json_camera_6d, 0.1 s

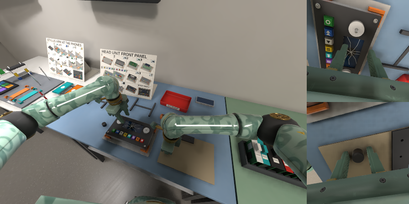R 72 226 544, 0 70 72, 35 -68 65, 38. L -154 82 589, 15 72 68, 34 -68 65, 43. Base. Camera 568, 0 -69 -72
{"right": {"position": [0.072, 0.226, 0.544], "rotation": [-0.938, -0.246, 0.243, 0.346, -0.675, 0.652], "gripper": 0.038}, "left": {"position": [-0.154, 0.082, 0.589], "rotation": [-0.926, -0.133, 0.352, 0.344, -0.682, 0.646], "gripper": 0.043}, "base": [0.000, 0.000, 0.000]}

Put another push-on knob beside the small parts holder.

{"right": {"position": [0.072, 0.224, 0.543], "rotation": [-0.938, -0.246, 0.242, 0.346, -0.676, 0.651], "gripper": 0.044}, "left": {"position": [-0.172, 0.083, 0.590], "rotation": [-0.936, -0.192, 0.295, 0.344, -0.680, 0.648], "gripper": 0.052}, "base": [0.000, 0.000, 0.000]}
